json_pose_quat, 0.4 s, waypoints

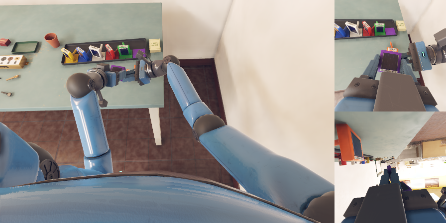R 548 272 103, -13 92 -38, -98 -17 -7, 9. L 522 286 167, 76 -7 -64, -8 -100 2, 59. Camera 93 9 733, 45 7 -89, 15 -99 0
{"right": {"position": [0.548, 0.272, 0.103], "rotation": [0.381, -0.648, 0.521, 0.405], "gripper": 0.009}, "left": {"position": [0.522, 0.286, 0.167], "rotation": [0.026, 0.905, -0.031, 0.423], "gripper": 0.059}}

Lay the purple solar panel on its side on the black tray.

{"right": {"position": [0.549, 0.274, 0.103], "rotation": [0.382, -0.648, 0.519, 0.406], "gripper": 0.000}, "left": {"position": [0.523, 0.286, 0.166], "rotation": [0.026, 0.905, -0.031, 0.424], "gripper": 0.049}}
